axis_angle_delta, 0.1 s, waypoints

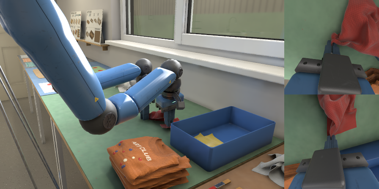R 565 -61 825, 14 17 -98, 99 -10 12, 3. L 549 91 794, 1 -4 -100, 5 -100 4, 7. Base. Camera 41 -688 1209, 51 80 -32, 84 -54 0

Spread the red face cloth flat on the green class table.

right position: 0.0 0.0 0.4; rotation: -0.38 -0.90 0.19 1.3; gripper: 0.2
left position: 0.1 0.2 0.4; rotation: 0.18 -0.44 -0.88 3.0; gripper: 0.8
base: 0.0 0.0 0.0
